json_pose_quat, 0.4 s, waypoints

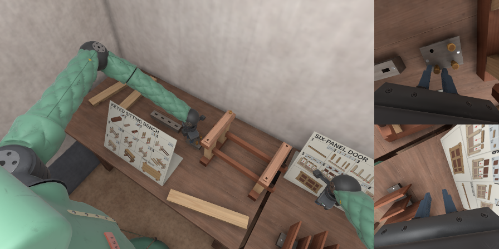R 823 -410 202, 14 0 -99, 99 0 14, 29. L 705 240 50, -1 0 -100, -33 -94 0, 25. Base. Camera 234 -222 1193, 38 40 -83, 71 -70 -1
{"right": {"position": [0.823, -0.410, 0.202], "rotation": [0.050, 0.705, 0.706, 0.052], "gripper": 0.029}, "left": {"position": [0.705, 0.240, 0.050], "rotation": [0.002, -0.986, 0.166, 0.003], "gripper": 0.025}, "base": [0.000, 0.000, 0.000]}

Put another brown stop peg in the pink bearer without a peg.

{"right": {"position": [0.818, -0.408, 0.201], "rotation": [0.047, 0.703, 0.707, 0.051]}, "left": {"position": [0.705, 0.240, 0.055], "rotation": [0.001, -0.986, 0.166, 0.002], "gripper": 0.000}}
